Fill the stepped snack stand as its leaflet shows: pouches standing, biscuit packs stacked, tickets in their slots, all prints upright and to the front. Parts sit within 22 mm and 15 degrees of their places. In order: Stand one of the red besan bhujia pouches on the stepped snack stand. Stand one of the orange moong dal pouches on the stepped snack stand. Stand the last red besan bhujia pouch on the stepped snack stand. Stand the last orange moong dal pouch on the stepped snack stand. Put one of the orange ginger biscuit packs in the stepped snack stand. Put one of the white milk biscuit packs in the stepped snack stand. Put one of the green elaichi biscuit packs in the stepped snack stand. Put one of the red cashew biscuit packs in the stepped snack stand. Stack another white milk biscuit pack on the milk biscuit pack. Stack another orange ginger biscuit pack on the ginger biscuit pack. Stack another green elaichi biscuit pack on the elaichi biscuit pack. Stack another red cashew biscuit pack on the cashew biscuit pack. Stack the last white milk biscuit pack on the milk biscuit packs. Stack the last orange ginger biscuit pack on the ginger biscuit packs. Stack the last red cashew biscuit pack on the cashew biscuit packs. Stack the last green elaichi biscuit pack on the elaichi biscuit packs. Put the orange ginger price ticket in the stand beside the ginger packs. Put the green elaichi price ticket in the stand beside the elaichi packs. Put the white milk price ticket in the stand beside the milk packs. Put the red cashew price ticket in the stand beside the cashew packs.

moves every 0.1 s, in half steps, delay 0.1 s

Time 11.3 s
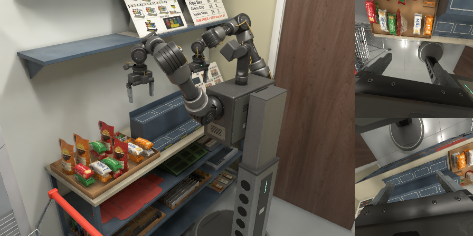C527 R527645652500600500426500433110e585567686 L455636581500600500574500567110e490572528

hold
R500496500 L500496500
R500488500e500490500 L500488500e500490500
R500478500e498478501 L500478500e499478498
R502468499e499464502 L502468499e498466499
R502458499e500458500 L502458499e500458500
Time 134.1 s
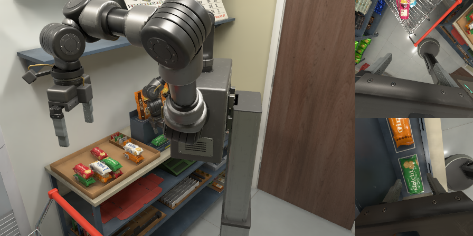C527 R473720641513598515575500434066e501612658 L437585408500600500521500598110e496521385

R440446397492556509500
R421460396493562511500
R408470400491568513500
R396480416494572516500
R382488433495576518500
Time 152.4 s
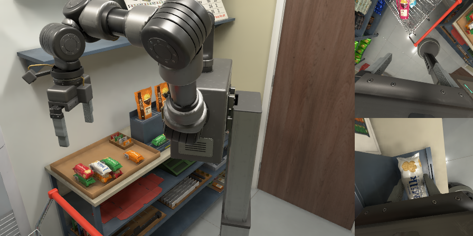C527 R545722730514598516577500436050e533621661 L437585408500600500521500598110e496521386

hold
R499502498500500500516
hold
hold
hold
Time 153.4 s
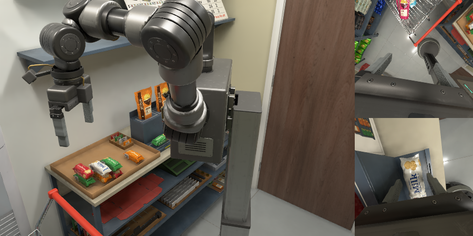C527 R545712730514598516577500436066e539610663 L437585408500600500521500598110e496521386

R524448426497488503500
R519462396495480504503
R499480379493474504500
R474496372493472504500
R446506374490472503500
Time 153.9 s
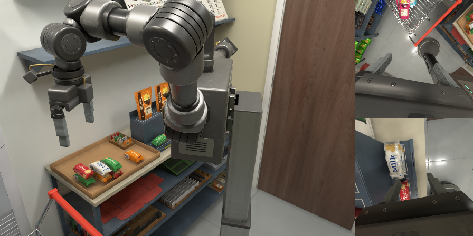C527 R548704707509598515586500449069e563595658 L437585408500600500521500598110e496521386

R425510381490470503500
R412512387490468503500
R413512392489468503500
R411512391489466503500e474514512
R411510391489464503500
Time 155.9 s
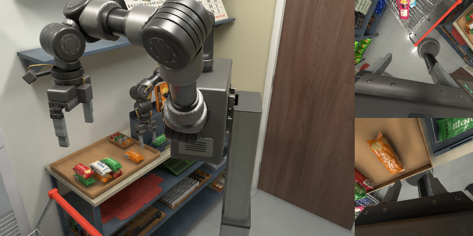C527 R455714601511599487576500564069e487618651 L437585408500600500521500598110e496521386

R390508523495480497500
R415506523498486499500
R444502517500492500500
R472500511500496500500
R489500505
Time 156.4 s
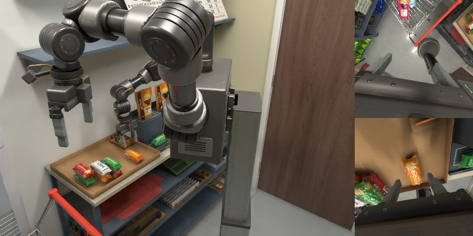C527 R432715605516598486567500574069e469618640 L437585408500600500521500598110e496521386

hold
hold
hold
R512512490500498500500
R521526479
R528544475500496500500
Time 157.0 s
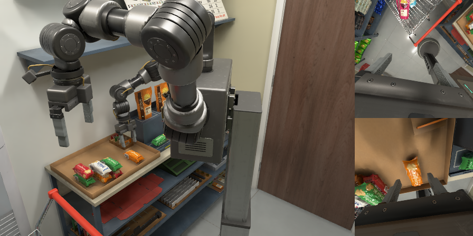C527 R432716605516598486566500575069e469619639 L437585408500600500521500598110e496521386

R526556475500494500500
R518558484
R507552494
R500542500
R500536500
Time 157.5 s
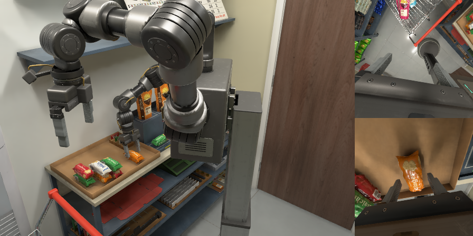C527 R437730600517598486564500577069e469628635 L437585408500600500521500598110e496521386

R500522500
hold
R500500500
R500500500501500502460
R500500500500500500460
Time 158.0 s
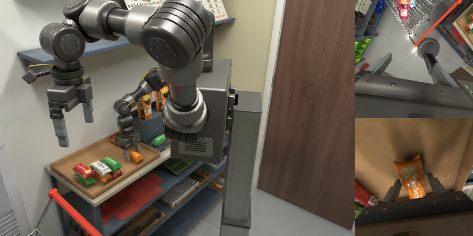C527 R437734600516598486564500577069e469630634 L437585408500600500521500598110e496521386

R500498500500500500460
R500498500500500500467
hold
hold
R500498500
R500486500e497484505
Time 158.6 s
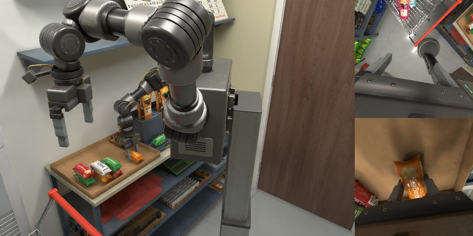C527 R437734600516598486564500577050e469630634 L437585408500600500521500598110e496521386

R500468500
R500450500
R502438499
R502442499
R500456500
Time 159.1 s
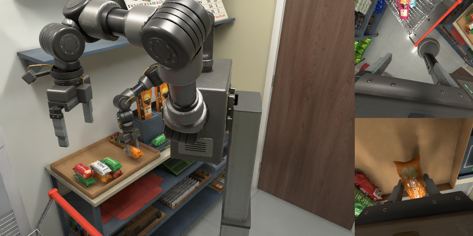C527 R437725600516598487564500577050e469624638 L437585408500600500521500598110e496521386

R500476500
hold
hold
hold
hold
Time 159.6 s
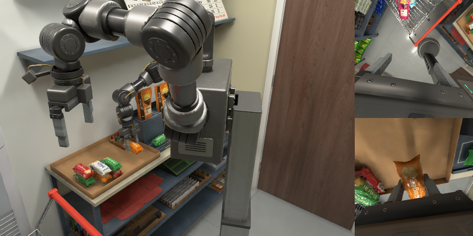C527 R437719600516598486564500577050e470621639 L437585408500600500521500598110e496521386

R522498496500506500500
R544496493500514500500
R577494494500526500500
R599492497500536500500
R617490513500548500500
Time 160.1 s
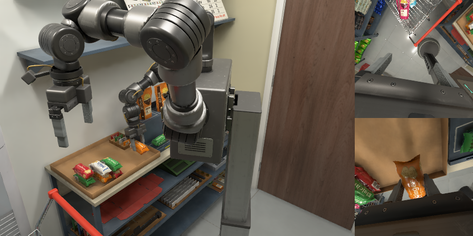C527 R448718599514598485573500568050e476621644 L436585408500600500521500598110e496521386

R618488531498556501500
R609490557498562499500e637474561
R598492577499564498500e641462552
R588494593499566498500
R582496599500566500500
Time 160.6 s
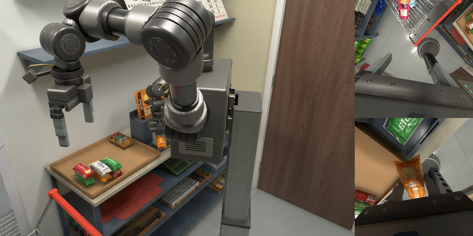C527 R476716612505598480598500521050e509617660 L437585408500600500521500598110e496521386

R581496603500568500500
R579496604500566500500
R574496607500562500500
R562496611501558502500
R542496619502554501500
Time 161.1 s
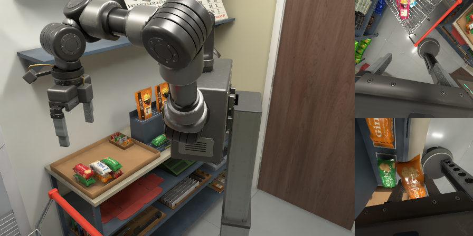C527 R496715640492598480593500463050e542604663 L437585408500600500521500598110e496521386

R519496620502546499500
R499502609500532500500
R486510586500518500500
R482520558
R484524536
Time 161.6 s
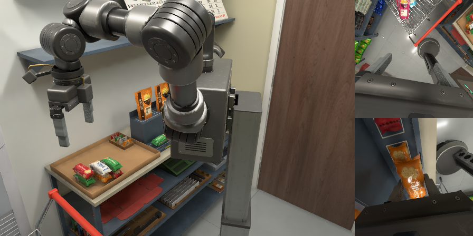C527 R499716667487598484577500436050e548601662 L437585408500600500521500598110e497521386

R485526521
R490524516
R494516508
hold
hold
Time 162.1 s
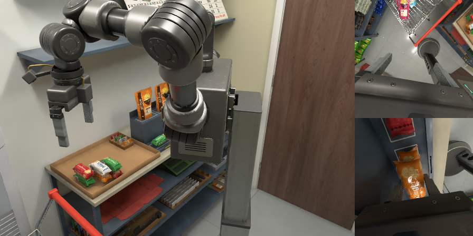C527 R496722671487598484577500436050e541606663 L437585408500600500521500598110e496521386

hold
R500502500500500500516
hold
hold
hold
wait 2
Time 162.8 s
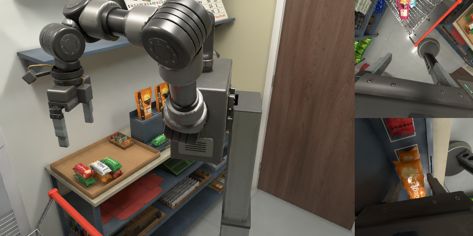C527 R496722671487598484577500436066e541606663 L437585408500600500521500598110e496521386

R499494498
R501478498
R501458498
R502440487502498506500
R497432470502494514500
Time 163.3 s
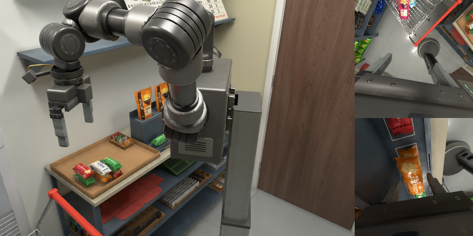C527 R496714670485598484578502437066e546601662 L437585408500600500521500598110e496521386

R474446435506482527500e559468489
R446462403507468538496
R424478387508460533500
R416488387506460519500
R410494389505456509500
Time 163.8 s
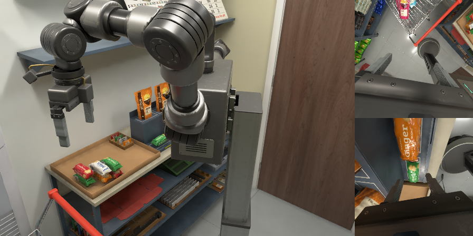C527 R482705647466593483588525460062e552598661 L437585408500600500521500598110e497522386

R411494391506454505500
R413494392507452504500e405540512
R415492392510450505500e391536506
R413492392510450505500
R415494392509450503500
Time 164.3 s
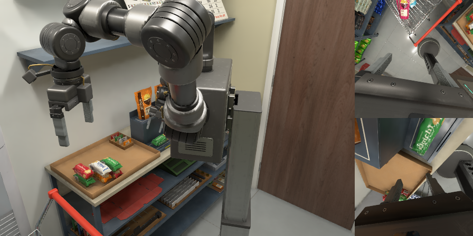C527 R462703622471593477595530499062e532607663 L437585408500600500521500598110e496521386

R410494395510450505500
R408494402510452505500
R404494402511452503500e348516452
R402492404514454498500
R403492408524456489500
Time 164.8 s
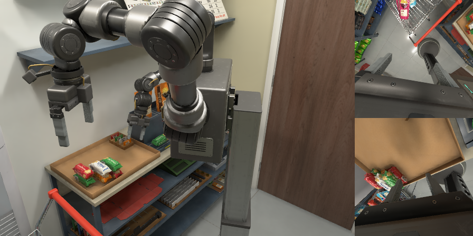C527 R438702595479594474585531543062e497615656 L437585408500600500521500598110e496521386

R407494411534458481500
R408494417537462478500e319470343
R414494423535468479500e348454333
R432492439524476489500e400458369
R451494456511484497500
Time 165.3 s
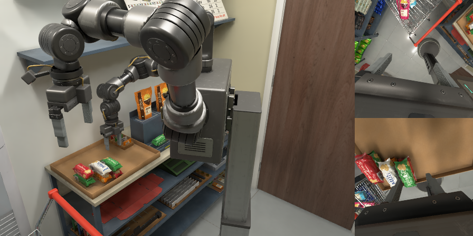C527 R414701573500600497567502574062e452609623 L436585408500600500521500598110e496521386

R475498478502492501500
R489500493
R496500501
R498500501500500500500
hold
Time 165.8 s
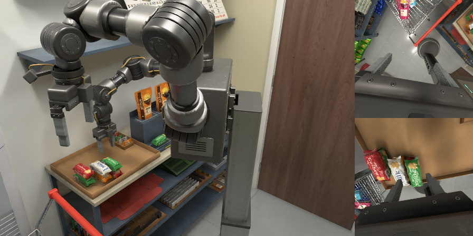C527 R409700569500600500563500577062e445607611 L437585408500600500521500598110e496521385

hold
hold
hold
hold
hold
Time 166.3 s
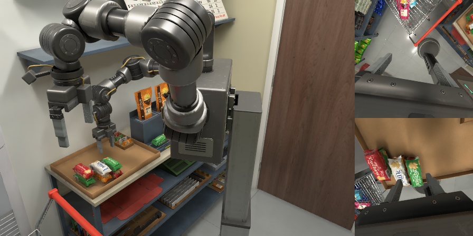C527 R409700569500600500563500578062e445607611 L437585408500600500521500598110e496521385

R513518496
R526534490
R528546489
R519548494
R510550499
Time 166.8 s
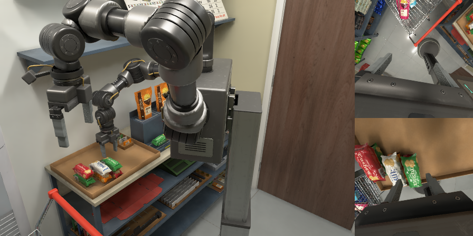C527 R413707567500600500563500578062e446611611 L437585408500600500521500598110e496521385

R504544501
R502530499
R500516500
R507506508
R515502516
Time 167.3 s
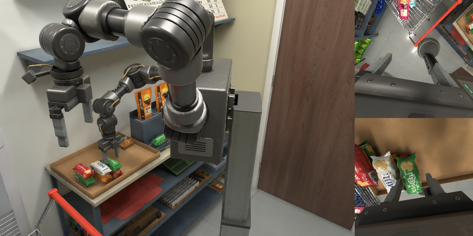C527 R414716568500600500563500578062e446617610 L437585408500600500521500598110e496521385

R513500517
R504500507
R494500493
R489500484
R492512486
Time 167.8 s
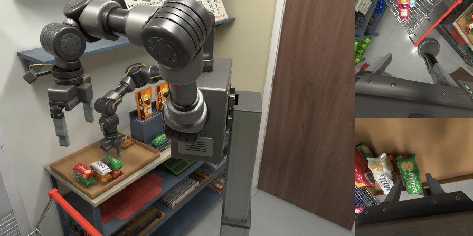C527 R415716569500600500563500578062e447618612 L437585408500600500521500598110e496521385

R496522495
R501518502
hold
R501502502
R500500500500500500463
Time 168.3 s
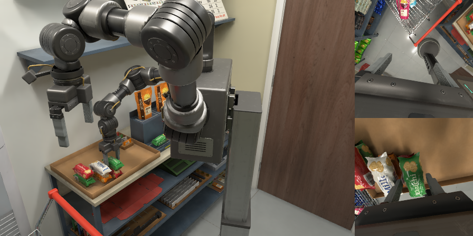C527 R415719568500600500563500578062e447620610 L437585408500600500521500598110e496521385

hold
hold
hold
R500498500
R500486500
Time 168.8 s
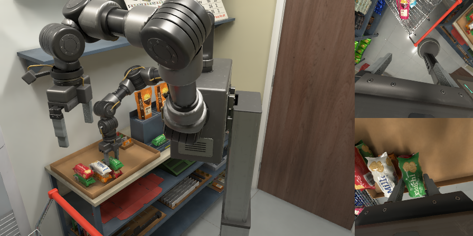C527 R415719568500600500563500578049e447620610 L437585408500600500521500598110e496521385

R500468500
R500450500
R500438500e498454513
R502442501
R500456500
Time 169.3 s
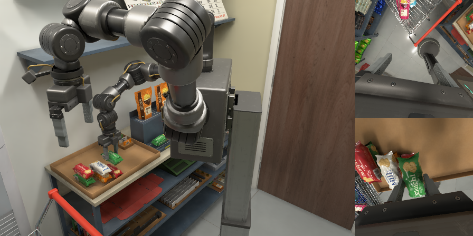C527 R415707568500600500563500578049e446611613 L437585408500600500521500598110e496521385

R500478500
R500492500
hold
hold
hold
R513500515500506500500
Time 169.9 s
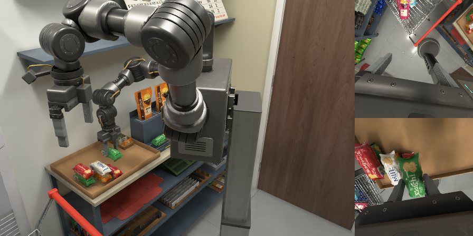C527 R415704568500600500563500578049e446610613 L437585408500600500521500598110e496521385

R529502533500516500500
R549506558500530500500
R565508577500542500500
R578508594500556500500
R582508599500566500500e583504594
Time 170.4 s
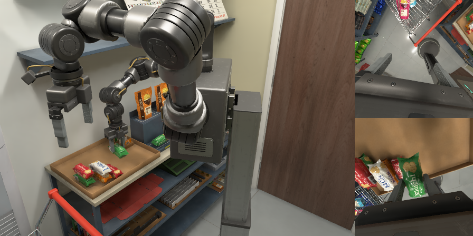C527 R425705581500600500580500560049e458612630 L437585408500600500521500598110e496521385

R582508599499572498500e589502588
R583508594499574498500e596502582
R581508595500576500500e602502574
R581510597500576500500e609496570
R581510597500574500500e615494564
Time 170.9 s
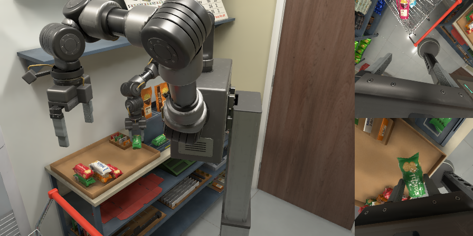C527 R445707604500600500600500504049e478612647 L437585408500600500521500598110e496521385

R584510598500572500500
R582508599499564498500
R579508595499556498500
R564510581500540500500
R547516567502524501500
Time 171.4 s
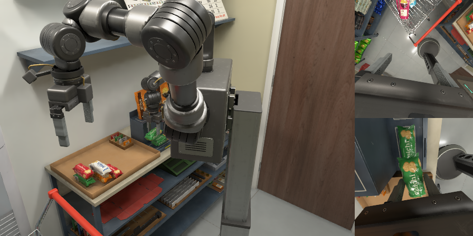C527 R468710632500600499582499442049e513610662 L437585408500600500521500598110e496521385

R527522548502510499500
R512526534
R501530523
R494528516
R496516507
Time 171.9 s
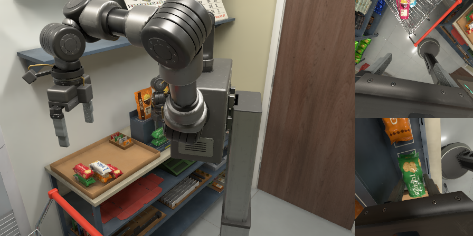C527 R473716642500600500577500436049e518611662 L437585408500600500521500598110e496521385

hold
hold
R500502500500502500517
hold
hold
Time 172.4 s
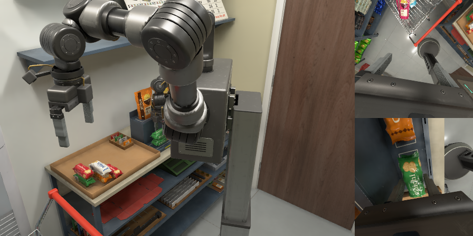C527 R472718643500600500577500436055e517612662 L437585408500600500521500598110e496521385

hold
R502488499
R502470499
R500448500
R499432496
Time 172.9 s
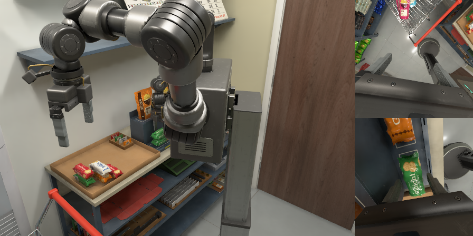C527 R472716643500600500577500436066e518610662 L437585408500600500521500598110e496521385

R491428478498490501500
R478434442497472503500e479474500
R462456409495456504496e446490493
R444484389494446502500e410506485
R430508385492440500500
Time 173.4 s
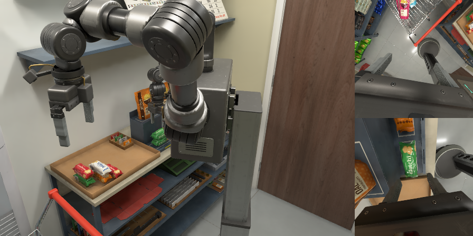C527 R468699633498600498587501450063e516605663 L437585408500600500521500598110e496521386

R419516391492436500500
R413516397490432501500
R409516404490432501500
R405514407490430501500e382510433
R402514410491432498500
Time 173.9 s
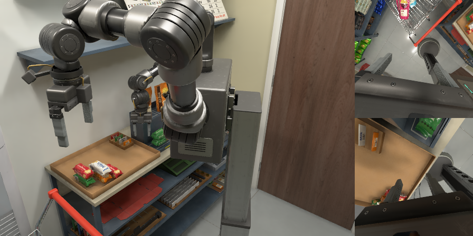C527 R447703605501599490600499507062e485611652 L437585408500600500521500598110e496521386

R398514411491432498500
R397514414491436498500
R401516419493440498500
R406516424495448497500
R422518436497460497500
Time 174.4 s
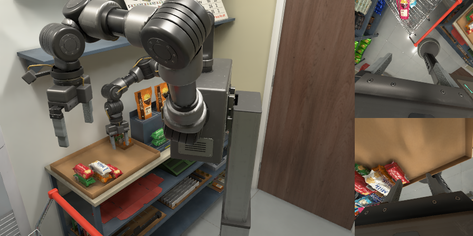C527 R419707580513598486576500565062e451613621 L437585408500600500521500598110e496521386

R439518451498472499500
R462518472498484501500
R484510490
R496504499
hold
